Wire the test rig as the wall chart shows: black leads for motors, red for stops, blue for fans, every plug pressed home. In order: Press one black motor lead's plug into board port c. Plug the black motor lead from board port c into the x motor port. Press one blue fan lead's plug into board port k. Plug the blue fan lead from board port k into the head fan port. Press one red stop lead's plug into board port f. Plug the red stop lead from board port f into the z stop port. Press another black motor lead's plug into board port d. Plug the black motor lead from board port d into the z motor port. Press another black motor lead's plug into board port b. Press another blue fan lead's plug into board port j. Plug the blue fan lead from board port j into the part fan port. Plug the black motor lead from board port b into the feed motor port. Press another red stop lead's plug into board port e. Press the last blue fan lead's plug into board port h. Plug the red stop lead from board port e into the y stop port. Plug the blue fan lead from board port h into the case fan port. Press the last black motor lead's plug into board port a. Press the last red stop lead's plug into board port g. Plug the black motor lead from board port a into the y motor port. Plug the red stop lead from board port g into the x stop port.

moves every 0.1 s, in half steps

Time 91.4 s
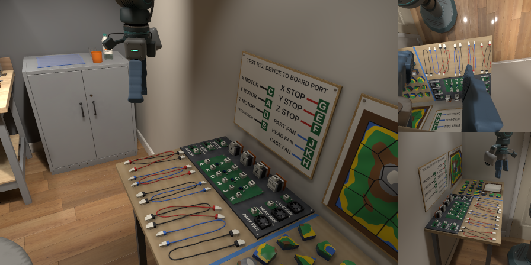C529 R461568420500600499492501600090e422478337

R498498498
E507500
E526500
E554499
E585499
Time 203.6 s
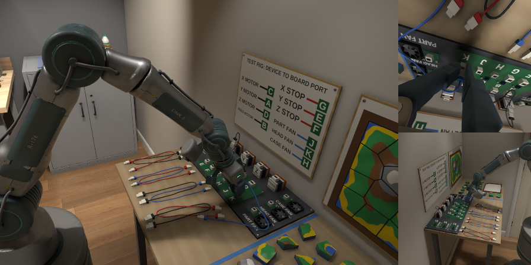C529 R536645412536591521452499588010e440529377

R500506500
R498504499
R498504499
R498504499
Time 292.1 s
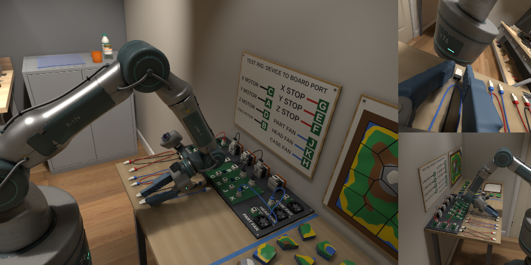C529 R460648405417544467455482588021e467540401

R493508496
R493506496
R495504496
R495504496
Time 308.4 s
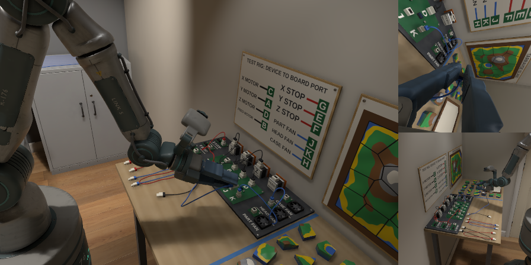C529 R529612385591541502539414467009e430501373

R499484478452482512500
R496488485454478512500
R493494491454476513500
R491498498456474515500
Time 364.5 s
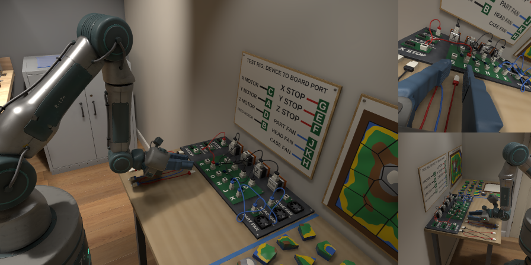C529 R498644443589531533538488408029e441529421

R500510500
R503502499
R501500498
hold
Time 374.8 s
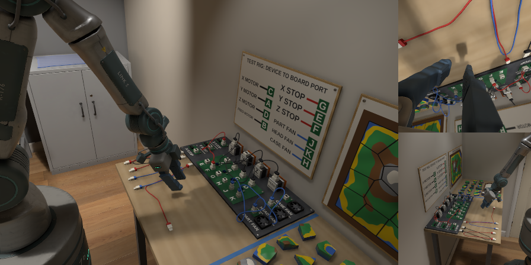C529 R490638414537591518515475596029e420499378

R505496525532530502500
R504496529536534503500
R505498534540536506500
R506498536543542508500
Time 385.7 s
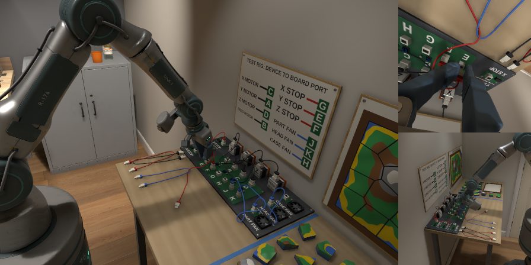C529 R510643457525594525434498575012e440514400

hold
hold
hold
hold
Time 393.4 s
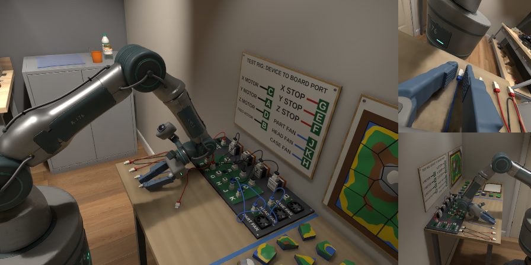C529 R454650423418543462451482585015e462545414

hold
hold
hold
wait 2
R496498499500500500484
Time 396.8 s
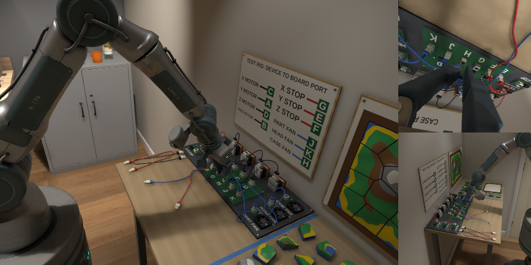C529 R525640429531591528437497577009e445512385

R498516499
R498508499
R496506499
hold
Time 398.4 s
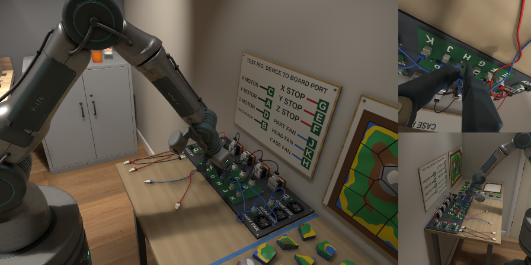C529 R525643429531590530435497576009e447513385

R499510499
R499506499
R499504499501500499500
R499504499
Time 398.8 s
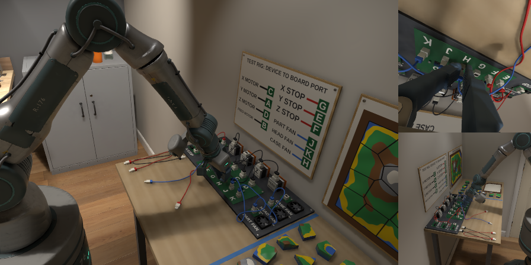C529 R525645429532589531435497576009e448514386

R499504499
R499504499
R499506499
R497506497
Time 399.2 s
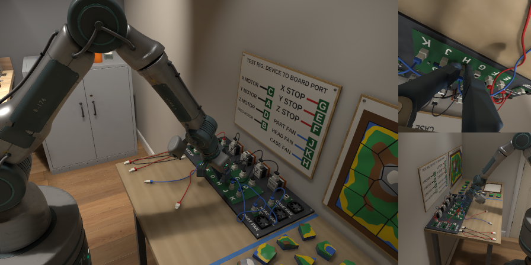C529 R525646430532589532435497576009e449515386

R497506497
hold
hold
R499512499499500501500
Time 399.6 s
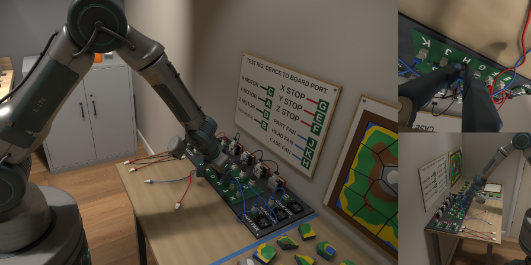C529 R525646430532589532435497576009e449515386

R499518499497500503500
R499524499
R499530499496500504500
R499530499
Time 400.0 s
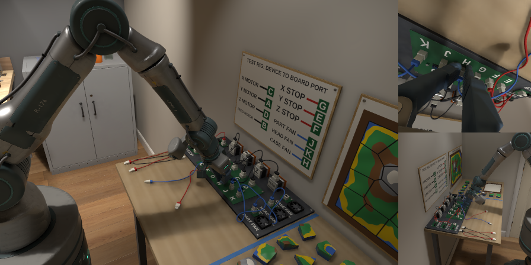C529 R525648430532590531434498575009e450516387

R499526499
hold
hold
hold
R497512497
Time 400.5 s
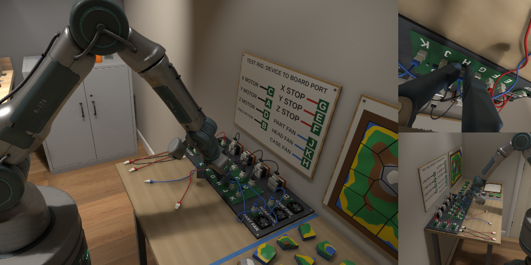C529 R525648430532589531434498575009e450516387

R497500497500500503500
R499496499
R499494499500500500510
R499494499499500499506
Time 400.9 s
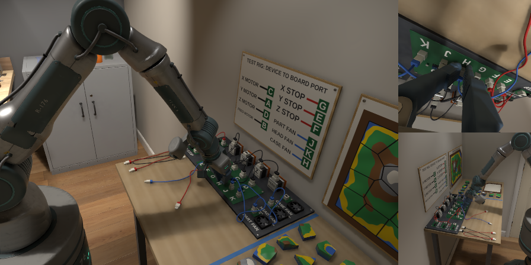C529 R525648430531590531434497575013e450516386

hold
hold
R497496497
R496494499
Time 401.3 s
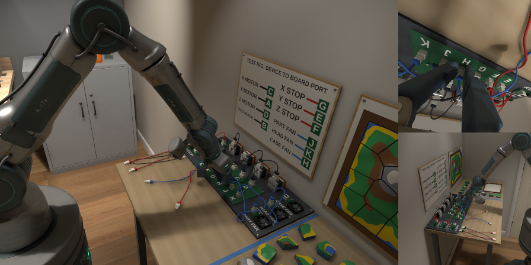C529 R525647430531590531434497575015e449515386

R494490500
R491476497
R490462493499500501500
R488450489493496507500
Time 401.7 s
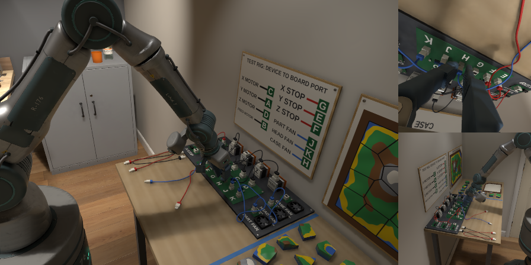C529 R524642429531590530434497575015e446513385

R485446486486494512500
R484442485481492515500
R478438482471486522500
R474432478458482532514
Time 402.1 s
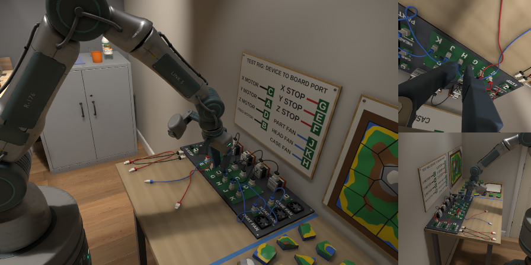C529 R521630426517597516428500570015e441509384

R470440473450480538500
R466456474447478540500
R462474473447476540500
R458488472446476540500
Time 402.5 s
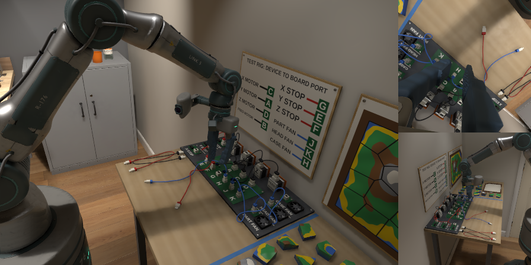C529 R514622421490598480418503557029e445514391

R450502467446478541500
R451514453442478532500
R436530458448476542500
R430542454448476542500
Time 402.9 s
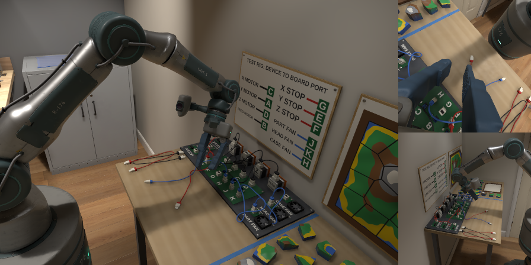C529 R503626413471578444410497543029e453525402

R427554452451478539500
R429560451455480534500
R440562458463484527500
R455558467473488521500
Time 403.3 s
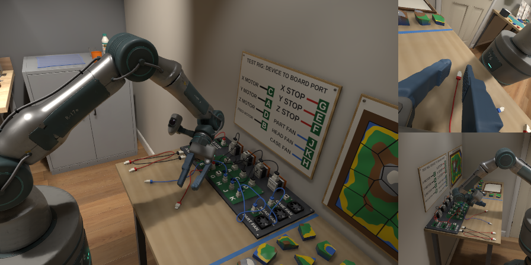C529 R490638404466550420406488533029e458538413

R471548479484494513500
R482538487
R492524493
R496512496
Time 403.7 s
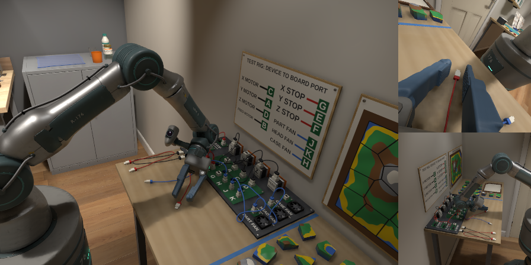C529 R487645402465544417406486532029e460545417

R498504496
R498502496
hold
hold
hold
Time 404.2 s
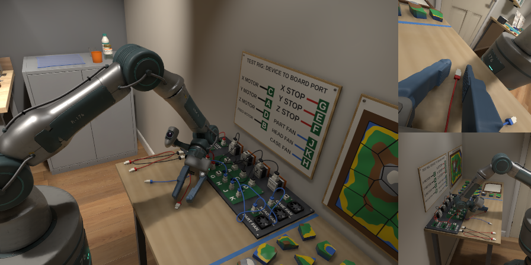C529 R487646402465545418406486532029e461545417

R498498496501500502489
R497502495
R498506492502498504500
R495508491
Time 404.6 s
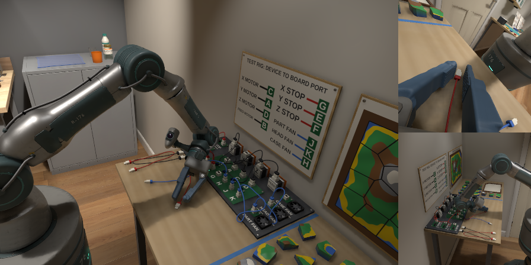C529 R487647401465544418406484531018e461546416

R495508491
R496508493
R499506494
R497506495
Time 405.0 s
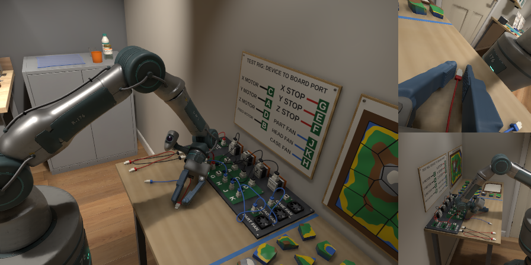C529 R487649400465545418406484531018e462547416

R496506493
R496506493
R497504495
R499498498
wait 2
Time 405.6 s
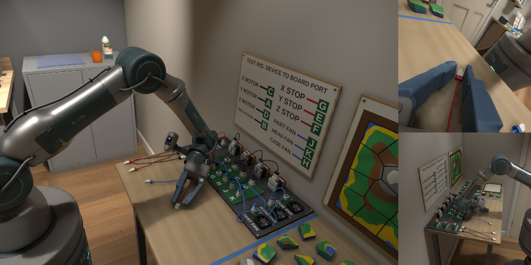C529 R487650399465545418406484531018e462547416

hold
hold
hold
R497498499500500500482
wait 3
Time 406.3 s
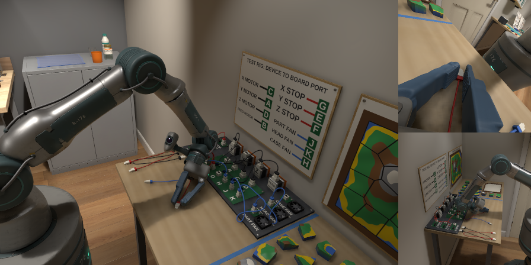C529 R487650399465544418406484531012e462547416

R498498496
hold
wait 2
R496488497
R491472496502500499500
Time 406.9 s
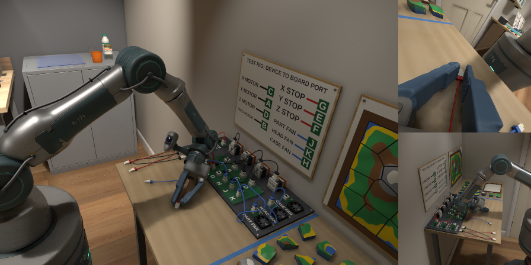C529 R487649399465544418406484531012e462547416

R479448495507502496500
R470428498513506491500
R459412508522512482500
R454404524530516475500
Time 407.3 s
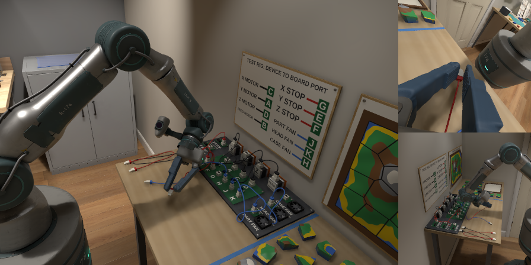C529 R480634400466557425407489534012e453531410

R463414545537518471500
R479432562538520470500
R501452580541520470500
R516466592541520470500
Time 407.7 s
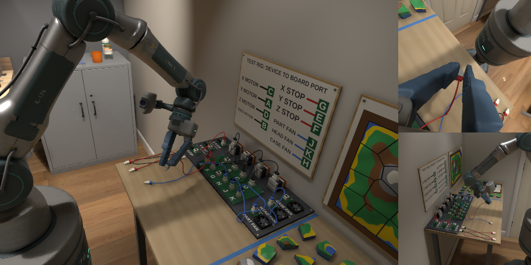C529 R477622414473581449410498544012e437513400

R532480602540520470500
R545490608542520468500
R558500612542520469500
R564506615542520467500
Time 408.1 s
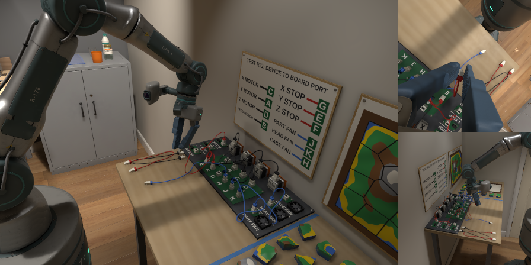C529 R485620434485595473417502555012e433510398

R569514614541520466500
R579518608540518465500
R576524610542518467500
R579530606541520467500
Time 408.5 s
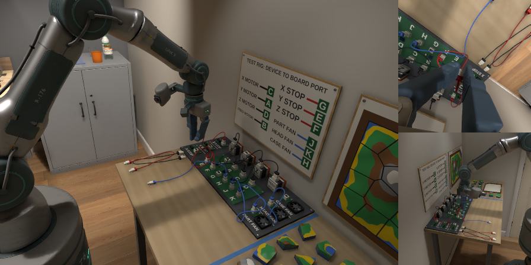C529 R500624457505600501426503567012e435512402

R576536600542520468500
R571542588541518468500
R555546567536516470500
R539546546529514475500
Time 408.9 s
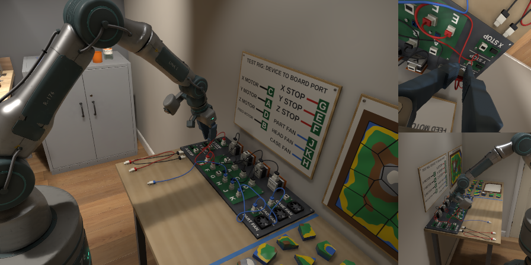C529 R515634477529592527436498577012e439517407

R521544527519508485500
R509540513
R503528503
R498516499
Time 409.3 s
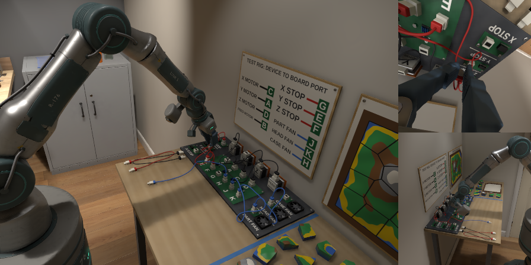C529 R518641480534589531438496578012e442521410

R497508497
R497506497
hold
R500500497
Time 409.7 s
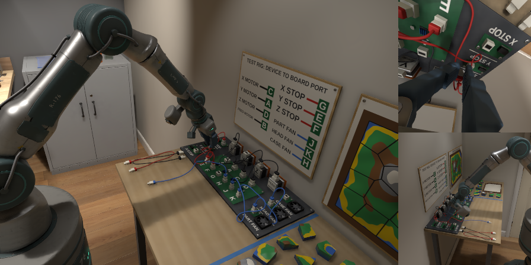C529 R517642480534589531438496578012e443522410

hold
hold
hold
hold
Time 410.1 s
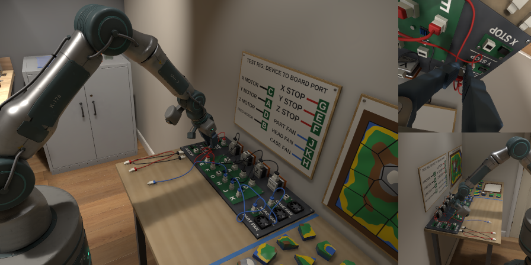C529 R517643480534589531438496578012e443522410

hold
hold
hold
hold
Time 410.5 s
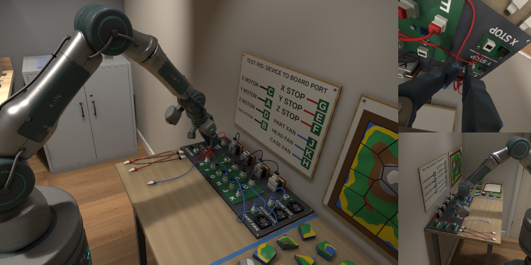C529 R517643480534589531438496578012e443522410

hold
hold
hold
hold
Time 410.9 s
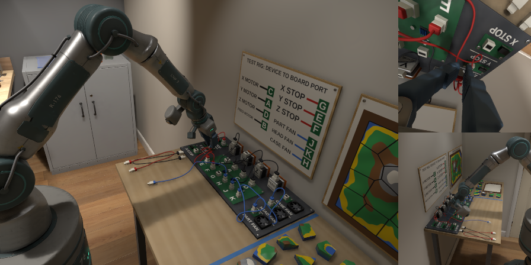C529 R517643480534589531438496578012e443522410

hold
hold
hold
hold
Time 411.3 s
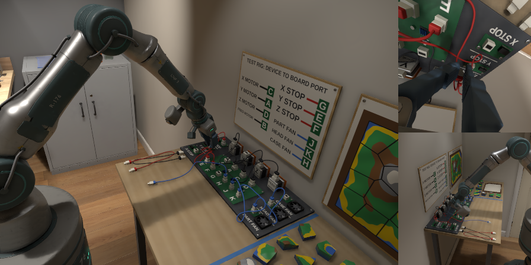C529 R517643480534589531438496578012e443522410

hold
hold
hold
hold
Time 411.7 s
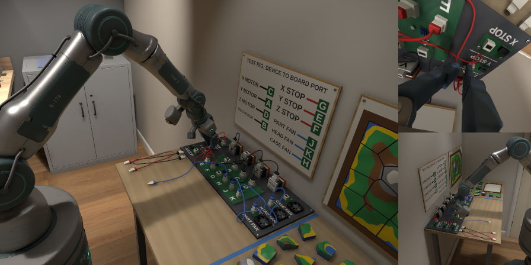C529 R517643480534589531438496578012e443522410

hold
hold
hold
hold
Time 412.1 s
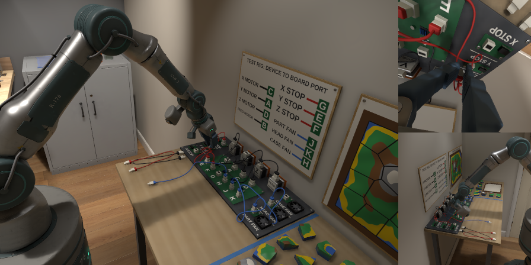C529 R517643480534589531438496578012e443522410

hold
hold
hold
hold
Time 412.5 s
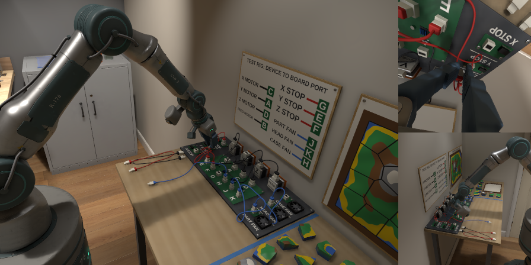C529 R517643480534589531438496578012e443522410

R496506499498500499500
R494514498496500499500
R496512499
R497502500499500502500
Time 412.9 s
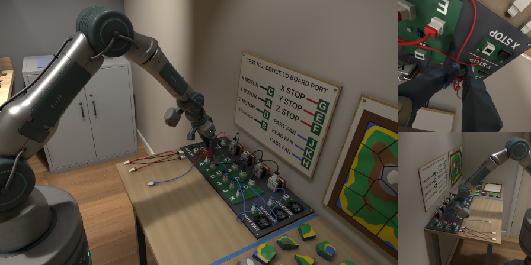C529 R517645480534589529438498578012e443523412

R491498508
R483496517
R481496523
R481496523
